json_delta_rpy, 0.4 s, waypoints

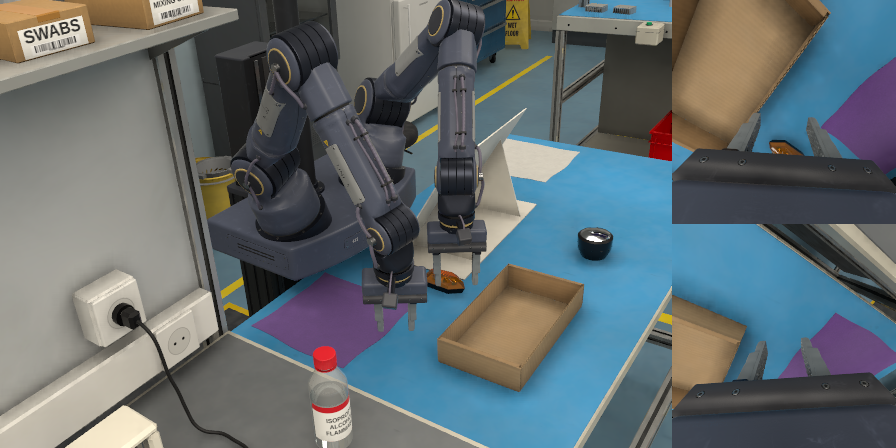R 405 -255 108, -12 15 -98, -81 -58 1, 45. L 417 -61 104, -1 0 -100, -82 -57 0, 61. Base. Camera 1032 -1103 880, -59 66 -47, 77 63 -8

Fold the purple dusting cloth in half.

{"right": {"position": {"x": -73.0, "y": -24.3, "z": -33.9}, "rotation": {"roll": -6.3, "pitch": -4.3, "yaw": -25.0}, "grip": 0.44}, "left": {"position": {"x": -80.5, "y": -19.0, "z": -32.1}, "rotation": {"roll": -0.2, "pitch": 0.0, "yaw": -25.0}, "grip": 0.50}}
